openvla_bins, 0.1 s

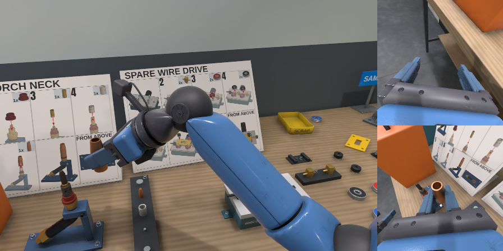R -179 61 514, -81 39 44, 25 -46 86, 26. L -291 398 314, -78 39 49, 30 -45 84, 94. Base. Camera 479, -1 -88 -47

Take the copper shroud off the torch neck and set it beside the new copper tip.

137 138 141 128 135 132 0 128 128 128 128 128 128 255 128 128 128
